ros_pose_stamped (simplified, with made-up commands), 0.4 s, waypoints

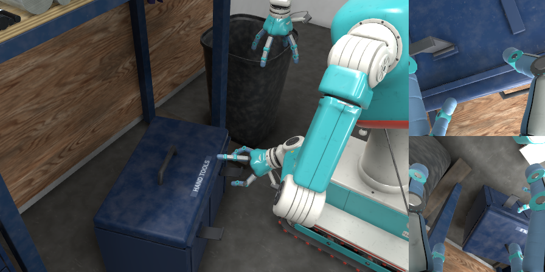R 418 14 536, 0 0 -100, 0 100 0, 126, tips 0 -73 123, 72 0 123, 0 72 123, -72 0 123. L 384 277 266, 78 27 -57, -51 79 -34, 79, tips 0 46 123, 94 0 110, 0 -46 123, -97 0 108. Camera -49 1055 1188, 43 -61 -66, -82 -57 0
right_pose: {position: {x: 0.4180, y: 0.0141, z: 0.5364}, orientation: {x: 0.000, y: -1.000, z: 0.000, w: 0.001}}
right_gripper: {position: 0.1261}
right_thumb: {thumb_x: 0.0000, thumb_y: -0.0725, thumb_z: 0.1232}
right_index: {index_x: 0.0724, index_y: 0.0000, index_z: 0.1233}
right_middle: {middle_x: 0.0000, middle_y: 0.0724, middle_z: 0.1233}
right_ring: {ring_x: -0.0724, ring_y: 0.0000, ring_z: 0.1233}
left_pose: {position: {x: 0.3841, y: 0.2767, z: 0.2656}, orientation: {x: -0.324, y: 0.824, z: -0.021, w: 0.464}}
left_gripper: {position: 0.0792}
left_thumb: {thumb_x: 0.0000, thumb_y: 0.0461, thumb_z: 0.1229}
left_index: {index_x: 0.0944, index_y: 0.0000, index_z: 0.1102}
left_middle: {middle_x: 0.0000, middle_y: -0.0464, middle_z: 0.1227}
left_ring: {ring_x: -0.0966, ring_y: 0.0000, ring_z: 0.1081}

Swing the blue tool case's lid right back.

right_pose: {position: {x: 0.4180, y: 0.0141, z: 0.5362}, orientation: {x: -0.001, y: -1.000, z: 0.000, w: 0.001}}
left_pose: {position: {x: 0.3893, y: 0.3572, z: 0.2765}, orientation: {x: -0.515, y: 0.720, z: -0.131, w: 0.445}}
left_gripper: {position: 0.0791}
left_thumb: {thumb_x: 0.0000, thumb_y: 0.0465, thumb_z: 0.1232}
left_index: {index_x: 0.0972, index_y: 0.0000, index_z: 0.1076}
left_middle: {middle_x: 0.0000, middle_y: -0.0461, middle_z: 0.1227}
left_ring: {ring_x: -0.0970, ring_y: 0.0000, ring_z: 0.1072}
